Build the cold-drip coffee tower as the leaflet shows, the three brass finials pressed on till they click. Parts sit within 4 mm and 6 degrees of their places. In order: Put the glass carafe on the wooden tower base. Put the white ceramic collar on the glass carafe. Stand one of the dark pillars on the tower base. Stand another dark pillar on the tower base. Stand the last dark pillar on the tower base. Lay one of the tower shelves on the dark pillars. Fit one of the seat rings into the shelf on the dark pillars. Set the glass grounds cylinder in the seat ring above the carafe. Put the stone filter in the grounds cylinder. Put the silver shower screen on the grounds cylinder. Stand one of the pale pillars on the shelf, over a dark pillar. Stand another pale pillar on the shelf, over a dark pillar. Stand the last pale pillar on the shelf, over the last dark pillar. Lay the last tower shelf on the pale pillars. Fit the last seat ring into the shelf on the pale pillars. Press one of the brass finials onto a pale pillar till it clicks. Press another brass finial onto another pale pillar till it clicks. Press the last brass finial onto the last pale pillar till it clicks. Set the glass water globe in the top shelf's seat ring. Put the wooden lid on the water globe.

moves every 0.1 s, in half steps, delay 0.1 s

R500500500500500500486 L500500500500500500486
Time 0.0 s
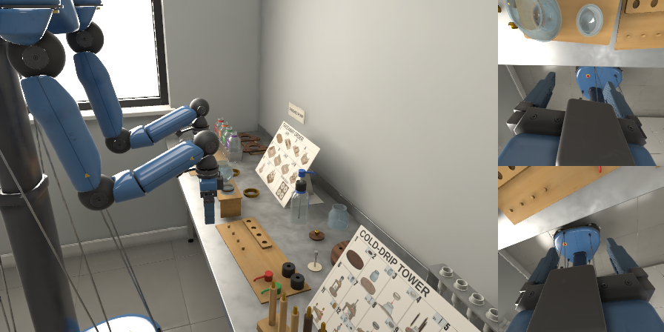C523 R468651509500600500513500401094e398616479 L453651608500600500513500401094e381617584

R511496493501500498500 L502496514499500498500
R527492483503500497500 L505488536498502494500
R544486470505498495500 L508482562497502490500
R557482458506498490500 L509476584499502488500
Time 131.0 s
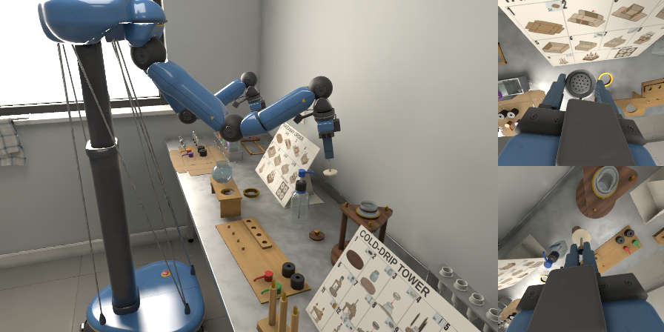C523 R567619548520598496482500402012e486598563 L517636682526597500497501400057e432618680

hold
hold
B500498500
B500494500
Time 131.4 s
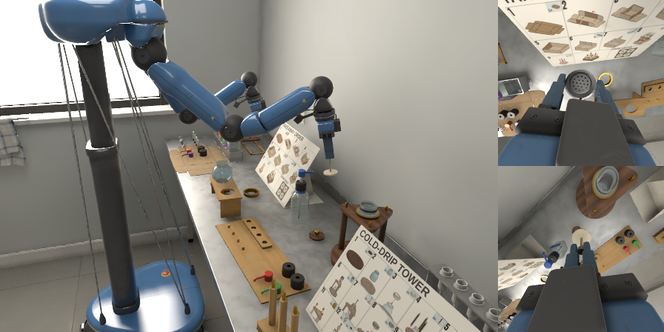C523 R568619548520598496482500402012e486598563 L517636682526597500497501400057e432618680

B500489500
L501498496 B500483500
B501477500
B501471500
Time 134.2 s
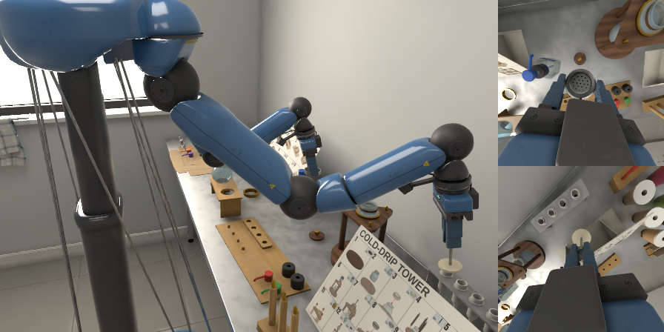C523 R607619421520598496482500402012e525598438 L557636556526597500497501400057e471618555

B501487500
B500492500
hold
hold
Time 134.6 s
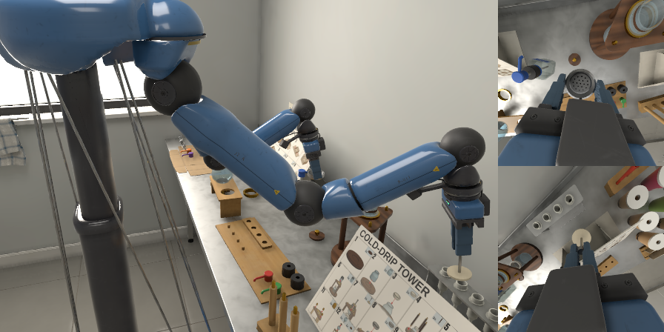C523 R609619416520598496482500402012e527598432 L559636550526597500497501400057e473618549

hold
hold
hold
hold
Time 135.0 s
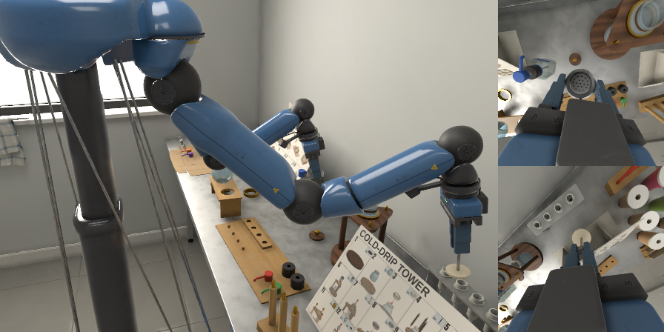C523 R608619417520598496482499402012e527598432 L558636551526597500497500400057e473618549

R502498524499494498500
R502496555499488496500
R501496582499484496500
R501496601499480496500
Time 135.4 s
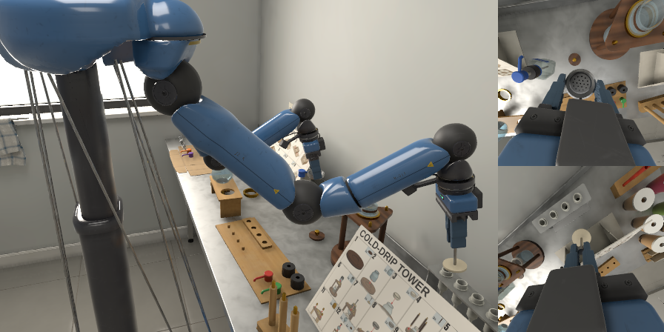C523 R609618424522597497488499401012e526599435 L558636551526597500497501400057e473618549

R501498609499478496500
R501500609501478498500
R499500608502478499500
R497500608501478502500
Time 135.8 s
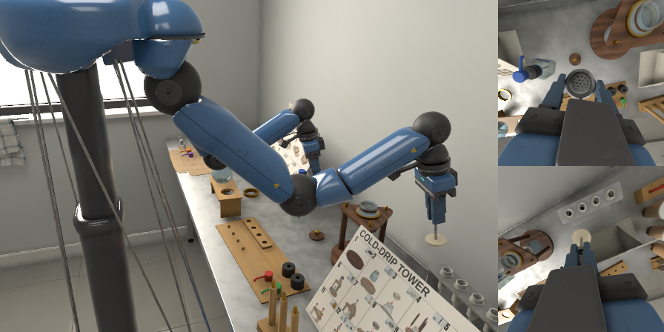C523 R610618449525597500504499400012e526601445 L558636551526597500497501400057e473618549

R495502607501478502500
R491504608501478502500
R489504608499478504500
R487504609498476507500
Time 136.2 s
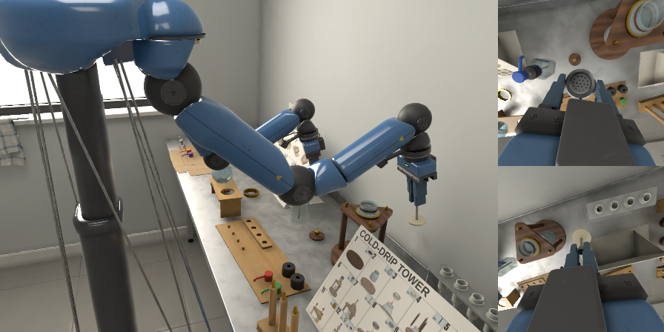C523 R608619473522597504521499402012e526600456 L558636551526597500497501400057e473618549

R484508605498478509500
R481510604498478509500
R478512605498478509500
R473514604498480509500
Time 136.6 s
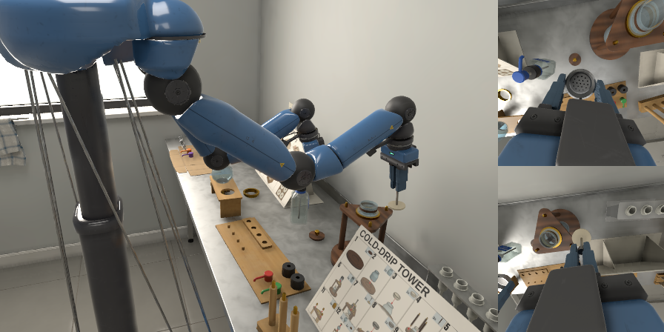C523 R605621497515599505538499408012e527595467 L558636551526597500497501400057e473618549

R470520599497480511500
R467526589495480512500
R473532565496486509500
R483532537499492504500
